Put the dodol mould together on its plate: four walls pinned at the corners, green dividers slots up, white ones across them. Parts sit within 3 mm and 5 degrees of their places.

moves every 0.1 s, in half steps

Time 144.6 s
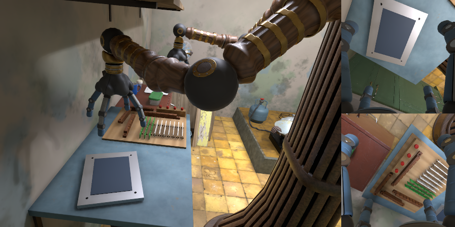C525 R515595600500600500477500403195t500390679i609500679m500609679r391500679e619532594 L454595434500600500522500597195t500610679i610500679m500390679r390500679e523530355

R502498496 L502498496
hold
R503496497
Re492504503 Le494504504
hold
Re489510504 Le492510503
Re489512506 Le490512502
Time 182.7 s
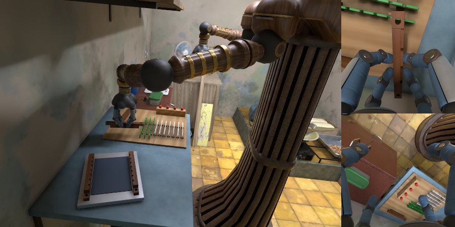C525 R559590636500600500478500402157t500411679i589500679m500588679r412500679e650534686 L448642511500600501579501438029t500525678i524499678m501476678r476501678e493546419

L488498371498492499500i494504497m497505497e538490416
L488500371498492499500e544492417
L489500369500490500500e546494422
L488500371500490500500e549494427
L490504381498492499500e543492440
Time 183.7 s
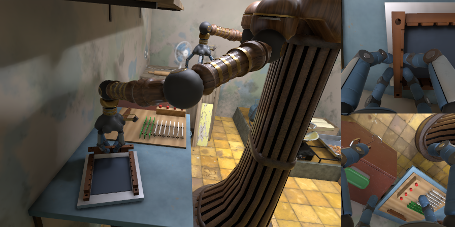C525 R559590636500600500478500402157t500411679i589500679m500588679r412500679e649534686 L442647459500600501585500448029t500524678i524499678m501475677r476500678e512544387

hold
hold
hold
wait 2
L502498501
hold
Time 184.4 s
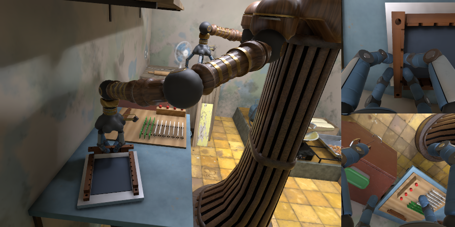C525 R559590636500600500478500402157t500411679i589500679m500588679r412500679e649534686 L442647459500600500585500448029t500524678i524499678m501475677r476500678e512544388

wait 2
L503500499
L503504497498498499500
L502508494
L502508496m495506498r506496497
L501506498
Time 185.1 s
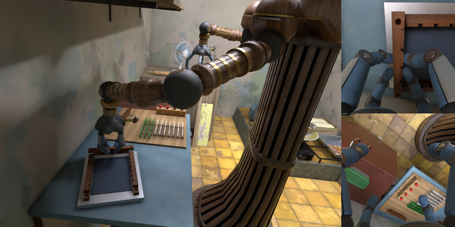C525 R559590636500600500478500402157t500411679i589500679m500588679r412500679e649534686 L443649459500600499586499449029t500524678i524499678m501475678r476500678e512545388

L503506499
L503508499
L503510499
L500510500
L500508500
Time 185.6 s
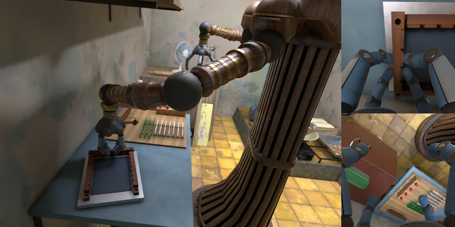C525 R559590636500600500478500402157t500411679i589500679m500588679r412500679e649534686 L443651459500600499586499449029t500524678i524499678m501476678r476500678e512547389

L503506499
L504504495
hold
hold
L503500499
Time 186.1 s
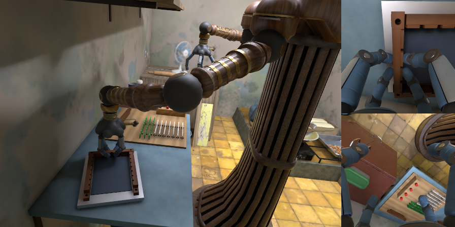C525 R559590636500600500478500402157t500411679i589500679m500588679r412500679e649534686 L443653458500600499586500449029t500524678i524499678m501476678r476500678e512548389

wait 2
Lt500496498i495504498m496504498r505497498
Lt500499499i498501499m499501499r502499499
Lt500501500i501500500m500499500r499500500
Lt500501500m500499500
Lt500502500i502501500m499498500r498500500
Lt500503500i503501500m499497500r497499500
Lt500504500i504501500m499496500r496499500
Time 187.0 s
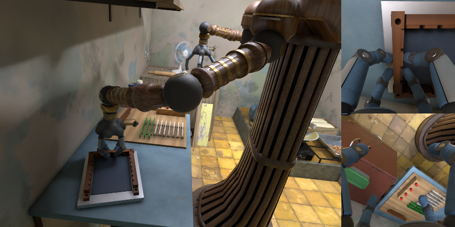C525 R559590636500600500478500402157t500411679i589500679m500588679r412500679e649534686 L443653458500600499586499449035t500528678i527499678m501473678r473501678e512548389

hold
L501494498m500497500
L501478498i502500501m500498501r498500501
L502460505t500502501i502500501m500498501r497500501
L500454535500488500500e477478518
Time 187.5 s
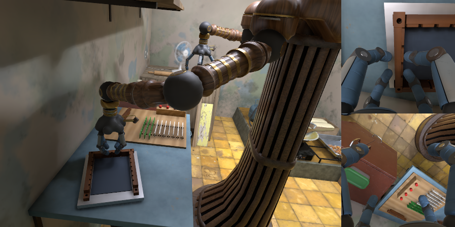C525 R559590636500600500478500402157t500411679i589500679m500588679r412500679e649534686 L443647460500600500586500450042t500531678i531499678m501469679r469500679e512546388

L498460571500476500500i502501500e461484540
L495476602500468500500m499499500e452504562
L495490618500462500500i501500500e447518578
L497498623500460500500e449520585
L496498620500460500500e451518590
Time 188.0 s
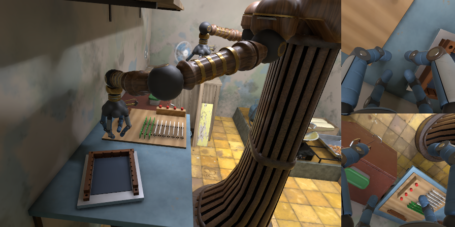C525 R559590637500600500478500402157t500411679i589500679m500588679r412500679e649534686 L441643486501600499597499477044t500532679i532500678m500468679r468500679e500546404

L496498620501460503500e456520592
L496498620501462503500e462522595
L497498618502462501500e464518600
L496498620502460501500e469516604
L496500620501460503500e473514608
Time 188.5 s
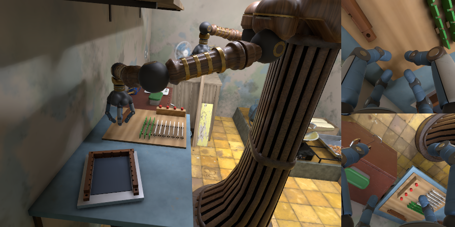C525 R559590637500600500478500402157t500411679i589500679m500588679r412500679e649534686 L440643520501600499599499515044t500532679i532500678m500468679r468500679e490551431

L496500620501460503500e478510612
L495498618501462503500e484508615
L496498616501462503500e490508615
L496502607502464501500e498510612
L497506592502470501500e503506599
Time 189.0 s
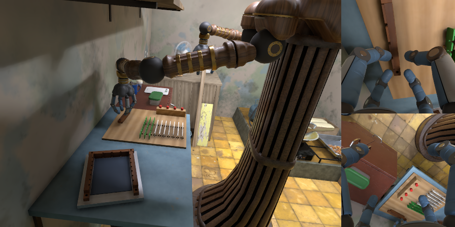C525 R559590637500600500478500402157t500411679i589500679m500588679r412500679e649534686 L439643553501600499587500550044t500532679i532500678m500468679r468500679e486553462

L499514563501480503500
L498518534503488503500
L499512513503494503500
hold
hold
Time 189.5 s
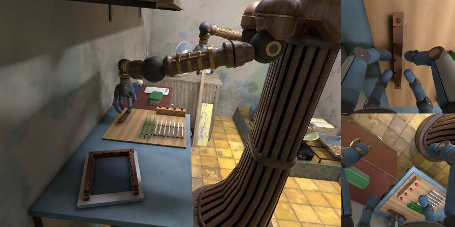C525 R559590636500600500478500402157t500411679i589500679m500588679r412500679e649534686 L438647563500600500580500560044t500532679i532500678m500468679r468500679e487555473

hold
L501498498500500500500
hold
L502506496
L502520496
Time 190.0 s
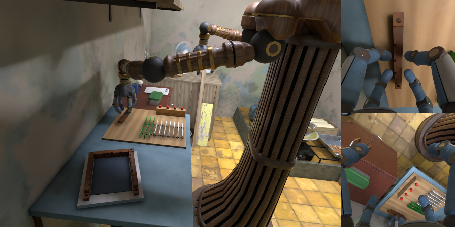C525 R559590637500600500478500402157t500411679i589500679m500588679r412500679e649534686 L438648563500600500580500560044t500532679i532500678m500468679r468500679e487555473

L502530496
L501532498
L503524499t500495500i496500500m500505500r505500500
hold
L503500497t500495500i496500500m500505500r505500500
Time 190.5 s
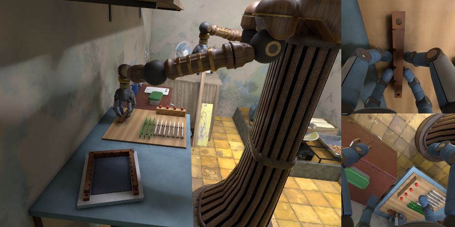C525 R559590637500600500478500402157t500411679i589500679m500588679r412500679e649534686 L438654563500600500580500560036t500528679i529500678m500472679r472500679e489559474

Lt500495500i496500500m500505500r505500500
Lt500495500i496500500m500505500r505500500
Lt500499500i496500500m500500499r505500500
Lt500498499i497501499m500504498r504500498
Lt500495497i493501496m500509496r507499496
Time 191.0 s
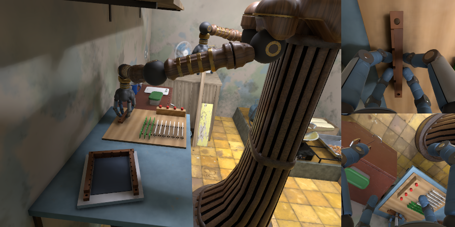C525 R559590637500600500478500402157t500411679i589500679m500588679r412500679e649534686 L438654563500600500580500560031t500525679i527499679m501474679r476501679e489559474

Lt500494496i492501495m499510495r508499495
Lt500494497m499509496
L501488498i493502497m498507497
L501470498r506497497e495482502
L502452490500502500500e491474490
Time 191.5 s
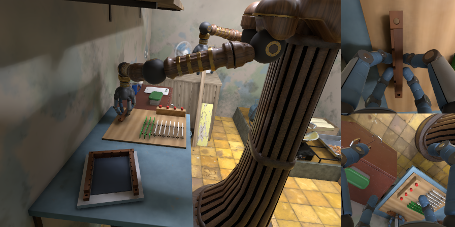C525 R559590637500600500478500402157t500411679i589500679m500588679r412500679e649534686 L438652563500600500580500560028t500524678i525499678m501476678r477501678e488557474

L503438477500504500500e489472474
L507444449500510500500e489476445
L513464410500518500500e493484410
L515484383501524498500i494504497m497507497e501496390
L515494374501524498500e509500387
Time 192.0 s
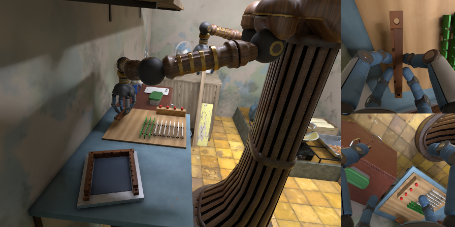C525 R559590636500600500478500402157t500411679i589500679m500588679r412500679e649534686 L440640542499600500588501547028t500524678i525499678m501476678r477501678e486552452

L515498374499526497500e517498390
L517498374499526497500e521496394
L517500374499526497500e528494394
L517500374501526498500i494504497m496507497r506496497e533494397
L515500374498526499500e538490401
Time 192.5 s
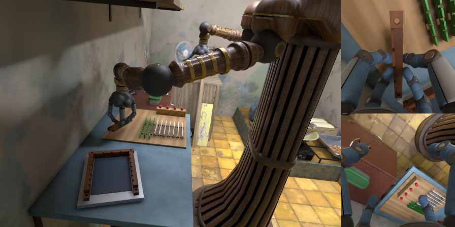C525 R559590637500600500478500402157t500411679i589500679m500588679r412500679e650534686 L445640508499600501597501524028t500524678i525499678m501476678r477501678e493550420

L515500374498524499500e542490407
L517500374499524497500e545486410
L517498374499526497500e550486413
L514498376498526499500e552484418
L516498376500526500500i494505497m495507497r506495497e555480423
